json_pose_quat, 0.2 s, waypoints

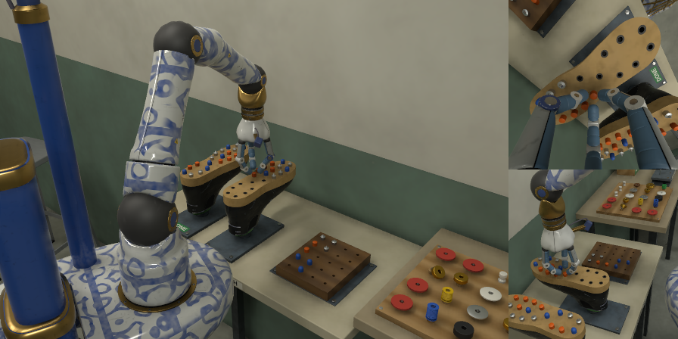R 428 309 186, -1 -1 -100, -68 73 0, 18, tips 0 -17 147, 15 8 147, -15 9 146. Base. Camera -112 -859 862, 37 80 -47, 90 -43 -2
{"arm": {"position": [0.428, 0.309, 0.186], "rotation": [0.005, 0.368, -0.930, 0.003], "gripper": 0.018, "thumb": [0.000, -0.017, 0.147], "index": [0.015, 0.008, 0.147], "middle": [-0.015, 0.009, 0.146]}, "base": [0.000, 0.000, 0.000]}

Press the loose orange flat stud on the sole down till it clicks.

{"arm": {"rotation": [0.006, 0.363, -0.932, 0.000], "gripper": 0.005, "thumb": [0.000, -0.010, 0.147], "index": [0.008, 0.005, 0.147], "middle": [-0.009, 0.005, 0.147]}}
